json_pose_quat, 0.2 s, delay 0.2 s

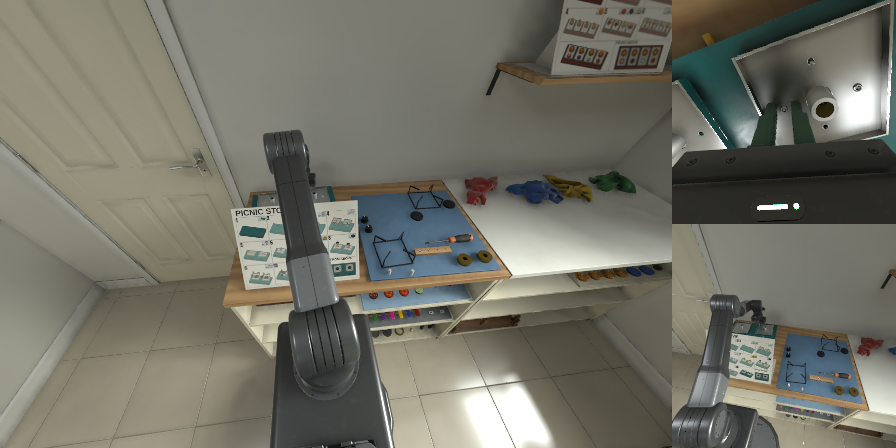R 773 47 69, 0 0 -100, -14 -99 0, 16. Base. Head -6 46. Camera -86 -8 759, 69 -8 -72, -11 -99 0
{"arm": {"position": [0.773, 0.047, 0.069], "rotation": [0.001, 0.997, -0.072, 0.000], "gripper": 0.016}, "base": [0.000, 0.000, 0.000], "head": [-0.108, 0.802]}

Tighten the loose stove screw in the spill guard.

{"arm": {"position": [0.773, 0.046, 0.070], "rotation": [0.002, 0.997, -0.072, 0.000], "gripper": 0.000}}
